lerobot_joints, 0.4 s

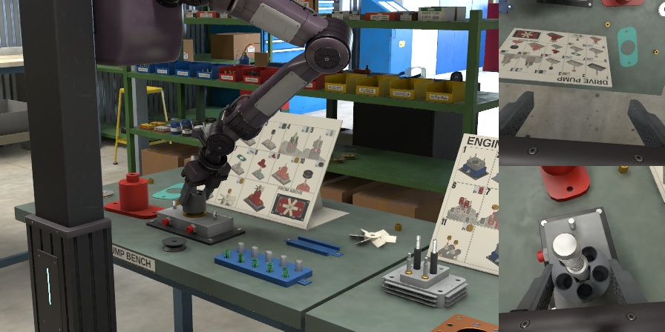R joints 57 39 -125 110 -5 -22 -131, 257 -2 85, 8 57 -82, 99 -14 0, 60. L joints 141 14 -125 87 -75 49 154, 505 90 550, 0 0 -100, 0 100 0, 110. Torso joints 921. Base. Camera -911 -1269 574, 72 66 -23, 68 -74 -1
{"right_j1.pos": 57.5, "right_j2.pos": 38.8, "right_j3.pos": -125.4, "right_j4.pos": 109.9, "right_j5.pos": -5.4, "right_j6.pos": -22.3, "right_j7.pos": -130.8, "right_grip.pos": 54, "left_j1.pos": 140.8, "left_j2.pos": 14.3, "left_j3.pos": -124.9, "left_j4.pos": 87.4, "left_j5.pos": -74.7, "left_j6.pos": 49.3, "left_j7.pos": 154.3, "left_grip.pos": 100, "t1.pos": 921.4, "forward.pos": 0.0, "left.pos": 0.0, "turn_left.pos": 0.0}

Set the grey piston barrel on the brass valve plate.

{"right_j1.pos": 56.6, "right_j2.pos": 38.3, "right_j3.pos": -125.6, "right_j4.pos": 108.5, "right_j5.pos": -4.5, "right_j6.pos": -21.6, "right_j7.pos": -131.5, "right_grip.pos": 43, "left_j1.pos": 140.7, "left_j2.pos": 14.3, "left_j3.pos": -124.9, "left_j4.pos": 87.4, "left_j5.pos": -74.7, "left_j6.pos": 49.2, "left_j7.pos": 154.3, "left_grip.pos": 100, "t1.pos": 921.5, "forward.pos": -0.1, "left.pos": 0.0, "turn_left.pos": 0.0}
